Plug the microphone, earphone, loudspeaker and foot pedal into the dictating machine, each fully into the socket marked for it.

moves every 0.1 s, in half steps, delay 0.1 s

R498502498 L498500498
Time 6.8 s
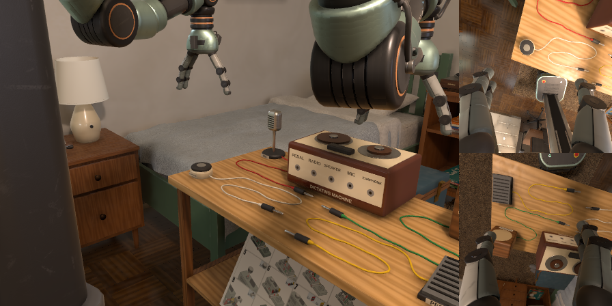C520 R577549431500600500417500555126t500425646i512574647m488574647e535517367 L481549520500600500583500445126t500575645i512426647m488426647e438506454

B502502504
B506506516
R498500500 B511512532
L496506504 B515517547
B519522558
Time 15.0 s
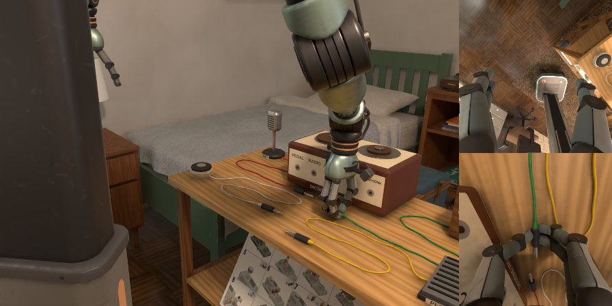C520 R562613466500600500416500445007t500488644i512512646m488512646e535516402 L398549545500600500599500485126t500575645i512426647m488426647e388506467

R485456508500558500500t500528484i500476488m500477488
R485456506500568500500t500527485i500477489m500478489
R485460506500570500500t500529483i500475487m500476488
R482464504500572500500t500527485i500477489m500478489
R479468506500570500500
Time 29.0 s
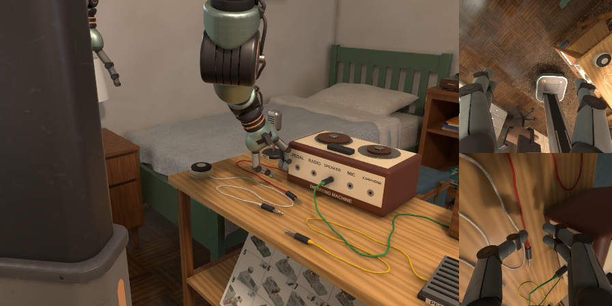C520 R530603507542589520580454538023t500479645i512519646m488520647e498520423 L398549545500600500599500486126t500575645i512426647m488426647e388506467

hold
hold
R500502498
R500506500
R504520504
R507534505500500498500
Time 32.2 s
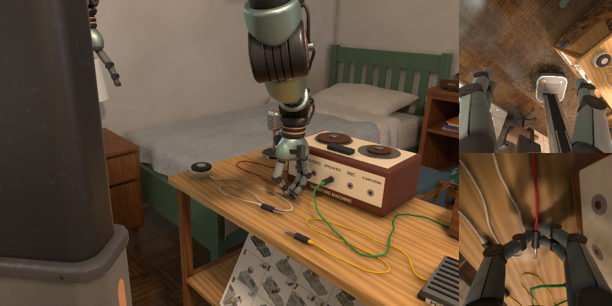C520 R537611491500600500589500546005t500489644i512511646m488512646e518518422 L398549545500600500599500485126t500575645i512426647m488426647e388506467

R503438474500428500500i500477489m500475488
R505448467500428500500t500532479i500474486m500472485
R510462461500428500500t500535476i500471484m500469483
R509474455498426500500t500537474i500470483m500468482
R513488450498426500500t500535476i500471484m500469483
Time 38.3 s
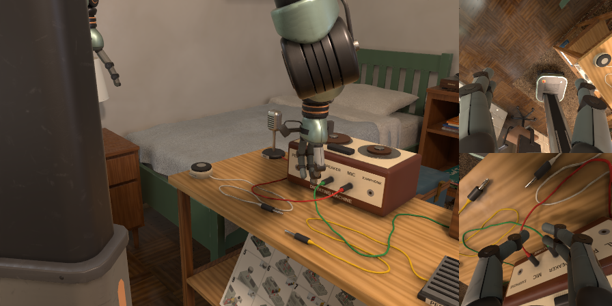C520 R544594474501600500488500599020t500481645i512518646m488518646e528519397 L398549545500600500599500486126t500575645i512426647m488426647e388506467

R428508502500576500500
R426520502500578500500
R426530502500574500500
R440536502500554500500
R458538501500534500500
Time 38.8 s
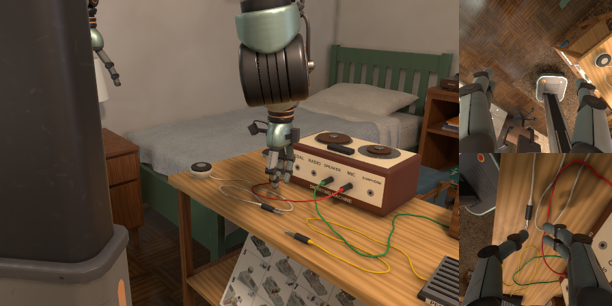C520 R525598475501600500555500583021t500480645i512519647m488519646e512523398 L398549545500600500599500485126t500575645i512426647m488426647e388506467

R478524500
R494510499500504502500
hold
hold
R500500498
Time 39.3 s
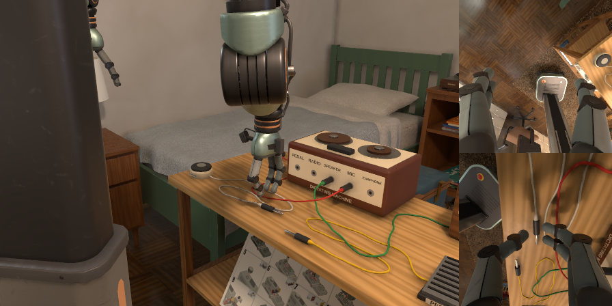C520 R519603475500600500568500574021t500480645i512519647m488519646e507523400 L398549545500600500599500485126t500575645i512426647m488426647e388506467

hold
R490506503
R477516514
R468524522502500500500
R468534522
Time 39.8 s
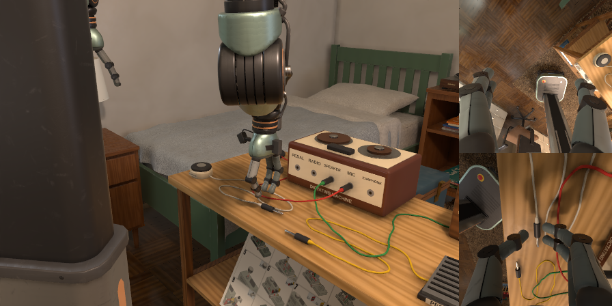C520 R517604476500600500567500574021t500480645i512519647m488519646e505523401 L398549545500600500599500485126t500575645i512426647m488426647e388506467

R475540513
R490540505
R505532493
R523516486
R530506479
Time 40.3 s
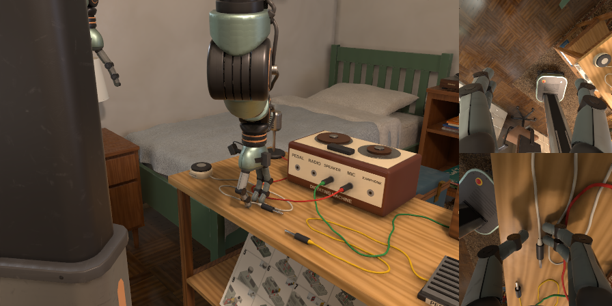C520 R513613480500600500567500574021t500480645i512519647m488519646e502523407 L398549545500600500599500485126t500575645i512426647m488426647e388506467

R530504479
R524504481i500501500
R517504486
R509504491
hold
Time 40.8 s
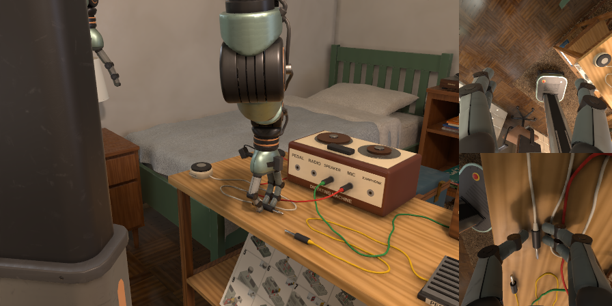C520 R519614475500600501567500574021t500480645i512518646m488519646e507523404 L398549545500600500599500486126t500575645i512426647m488426647e388506467

R502504498i500501500
Rt500503500i500497500m500497500
Rt500504500i500496500m500496500
Rt500504500i500496500m500496500
Rt500504500i500495500m500496500
Rt500504500i500496500m500496500
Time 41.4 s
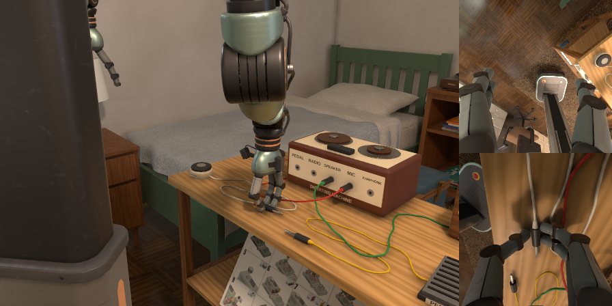C520 R520614475500600500568500574014t500483645i512515646m488515646e507523403 L398549545500600500599500485126t500575645i512426647m488426647e388506467

R500504500500500498500t500505500i500495500m500496500
Rt500501500i500499500m500499500
Rt500516492i500488495m500489495
Rt500531482i500477488m500477488
Rt500539471i500468481m500469481
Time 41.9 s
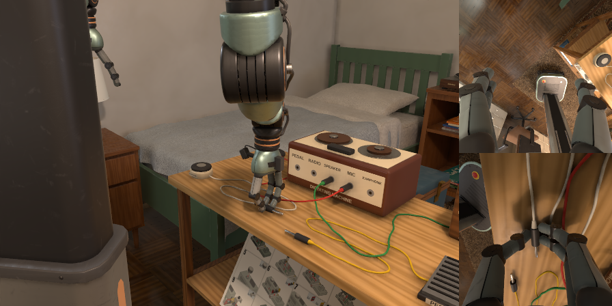C520 R520614475501600500568500574009t500486645i512512646m488512646e507523404 L398549545500600500599500485126t500575645i512426647m488426647e388506467

R500504498t500538473i500469482m500470482
Rm500469483
Rt500536475
Ri500468481
hold
R500502498
R502488496
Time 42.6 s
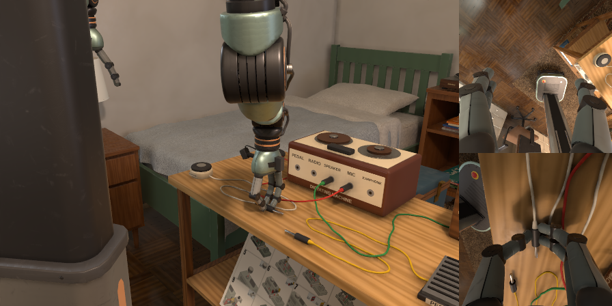C520 R520614475501600500567499574007t500488644i512512646m488512646e507523404 L398549545500600500599500485126t500575645i512426647m488426647e388506467

R506468495500496500500
R510440495500480500500
R515416492500460500500
R519408492500444500500
R523408489500434500500
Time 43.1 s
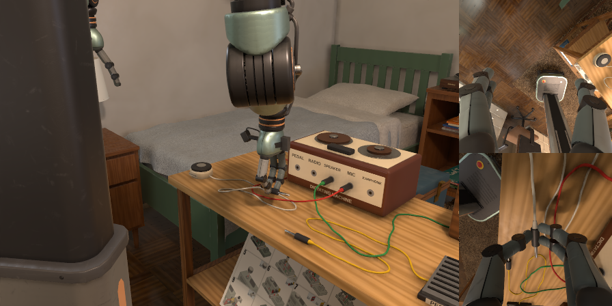C520 R523599474501600500551499586006t500488644i512512646m488512646e509523398 L398549545500600500599500485126t500575645i512426647m488426647e388506467

R536422484498432500500
R552436480498428500500
R567458473500428500500
R575480468500430500500
R583492465500430498500
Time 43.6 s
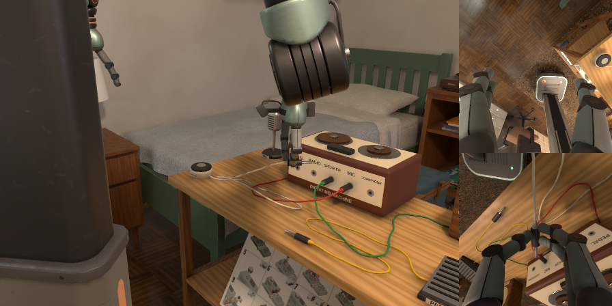C520 R536582469501600501488499599006t500488644i512512646m488512646e524519390 L398549545500600500599500485126t500575645i512426647m488426647e388506467

R585500465500432500500
R591504464500436500500
R589508466500446500500
R581526467500464500500
R571548470502482500500
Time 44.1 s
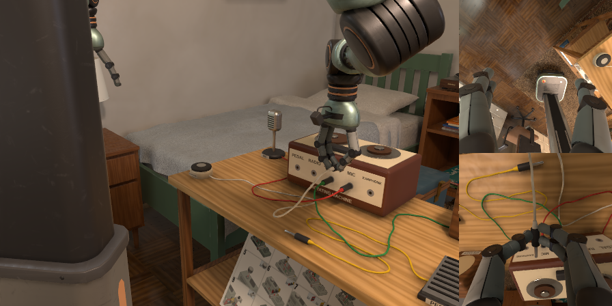C520 R559582460501600501437500578006t500488644i512512646m488512646e548506383 L399549545500600500599500485126t500575645i512426647m488426647e388506467

R544574479502494498500
R521586490
R504570496
R498542498
R498518498t500535476m500469481
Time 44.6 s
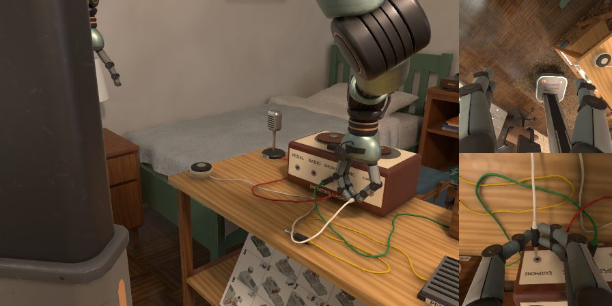C520 R568600457501600502433499574006t500488644i512512646m488512646e546509386 L398549545500600500599500486126t500575645i512426647m488426647e388506467

R498506498500500500500
hold
hold
R502500504500498500500
R505500508500496500500
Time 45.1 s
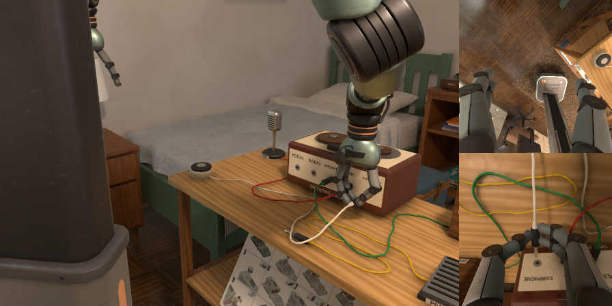C520 R568601456501600501433500574006t500488644i512512646m488511646e544510387 L399549545500600500599500485126t500575645i512426647m488426647e388506467

R509500509
R511500511
R515500512
R516500514
R515500512
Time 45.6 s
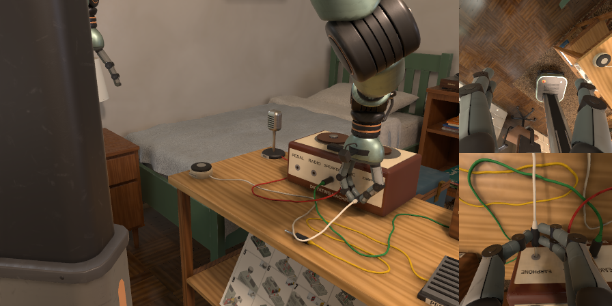C520 R571601460501600501432499573006t500488644i512512646m488511646e545510391 L399549545500600500599500485126t500575645i512426647m488426647e388506467

R516500514
R518500514
R520500520
R522500520
R527498523t500535477i500467480
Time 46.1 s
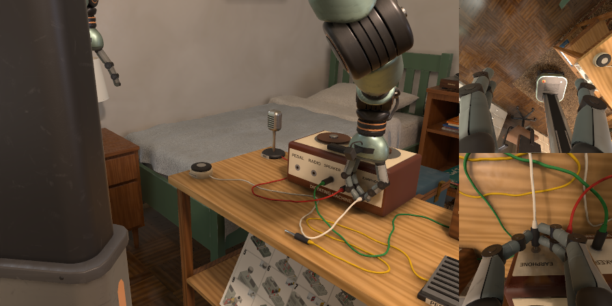C520 R575601463500600500432500573006t500488644i512512646m488511646e545510396 L398549545500600500599500485126t500575645i512426647m488426647e388506467

R524500520
R518502516
R518500514t500536474i500469482m500470483
R515500512
R511500509
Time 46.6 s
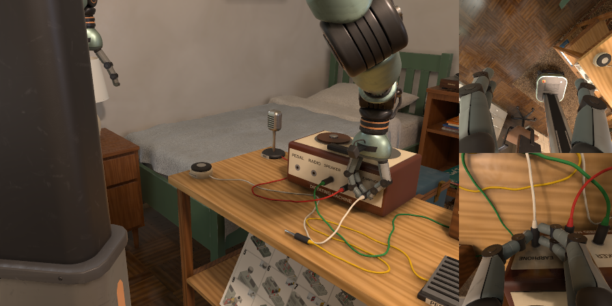C520 R577601464500600500432500573006t500488643i512512646m488511646e546510400 L398549544500600500599500485126t500575645i512426647m488426647e388506467

R502500504
R498500498
R493500493
R491500493
hold
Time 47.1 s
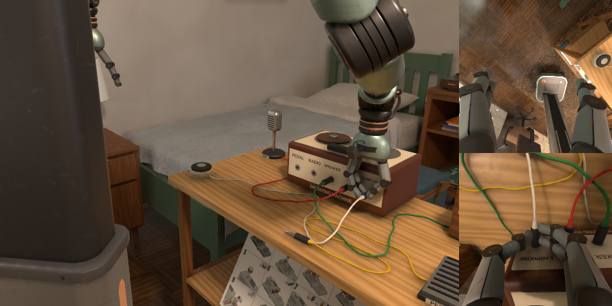C520 R577601464501600502432499573006t500488643i512512646m488511646e546510397 L399549545500600500599500486126t500575645i512426647m488426647e388506467

hold
R496502496t500528483i500476488m500476488
R493498495498498500500t500510496i500491497m500491497
R487482489498492500500t500499500i500501500m500501500
R474468481500482500500t500498500i500502500m500502500
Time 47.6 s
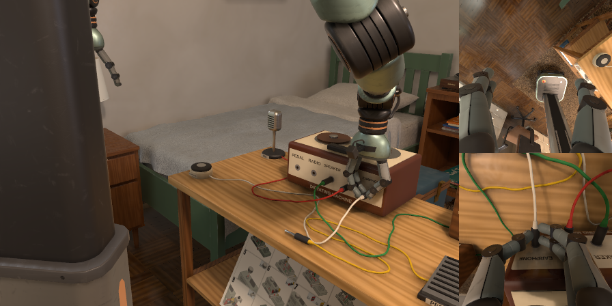C520 R576600464501600501431500572005t500489643i512511646m488511646e546510397 L399549545500600500599500486126t500575645i512426647m488426647e388506467

R454470469500458500500t500494501i500507501m500505500
R439478458500434500500t500494502i500507501m500507501
R437490456500424500500t500494502
R439498458498424502500i500504500m500504501
R442504462498424502500t500497501i500502500
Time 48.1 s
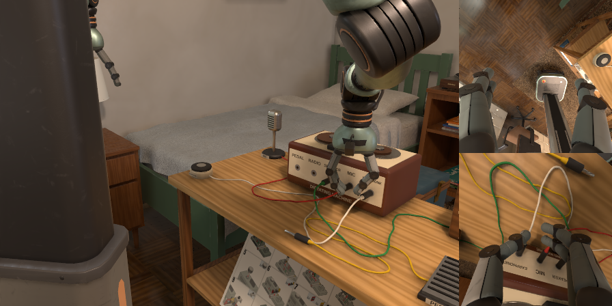C520 R563594455501600501405500530017t500483644i512517647m488517646e547507383 L398549545500600500599500486126t500575645i512426647m488426647e388506467

R442506462500422500500t500498501
R444512462500422500500m500501500
R443516460498422500500
R441524460498424500500
R437530458500426500500
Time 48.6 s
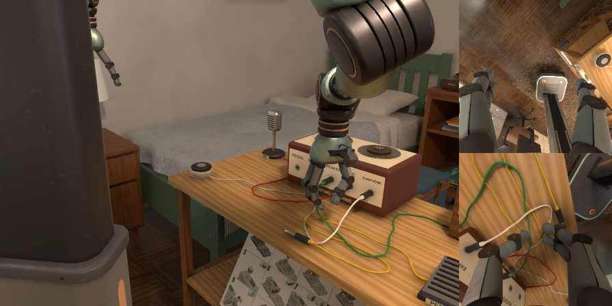C520 R548597444500600500409500459021t500480646i512519646m488519647e540508372 L398549545500600500599500486126t500575645i512426647m488426647e388506467

R446530464500446500500
R459528470500466500500
R476518484500482500500
hold
hold
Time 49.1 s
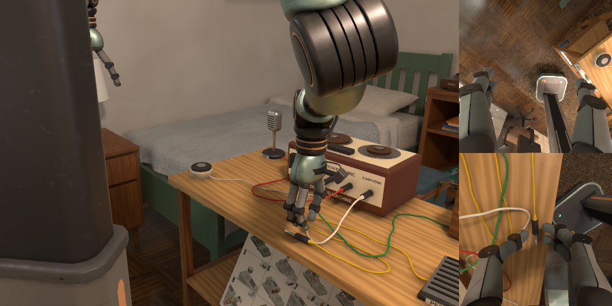C520 R537603437500600500429500429021t500480646i512519646m488519647e529511366 L398549545500600500599500485126t500575645i512426647m488426647e388506467

hold
R489510509500502500500
R478518520
R473524525500502500500
R475530525
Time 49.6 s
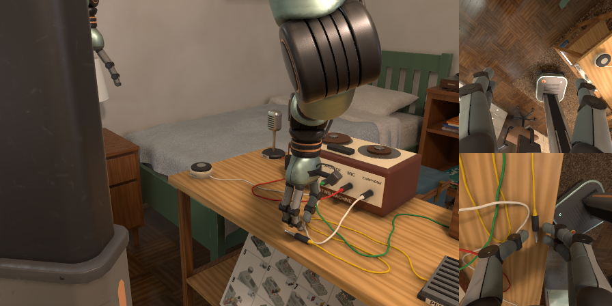C520 R534605440500600500429500430021t500480646i512519646m488519647e525513368 L399549545500600500599500485126t500575645i512426647m488426647e388506467

R485540514
R498542500
R514532484
R527518471
R527508471
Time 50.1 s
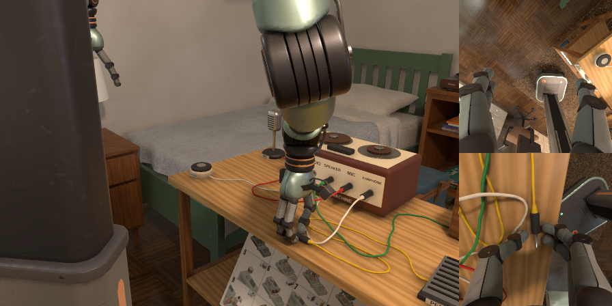C520 R534614441500600500428500430021t500480646i512519646m488519647e520517374 L398549545500600500599500485126t500575645i512426647m488426647e388506467

R518504476t500499500
R509504487
hold
hold
Rt500503500i500496500m500496500
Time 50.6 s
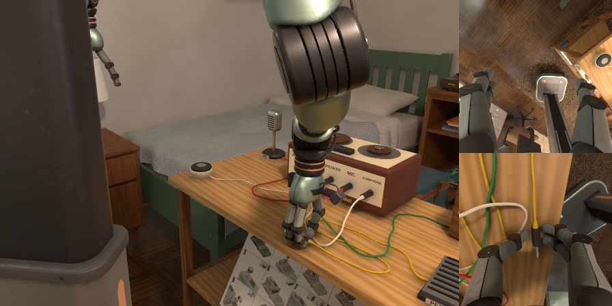C520 R537614438500600500428500430021t500481645i512519646m488519646e524515371 L398549545500600500599500486126t500575645i512426647m488426647e388506467

Rt500504500i500495500m500495500
R500506496t500504500
Rt500504500i500495500m500495500
Rt500504500i500495500m500495500
Rt500499500i500495500m500495500
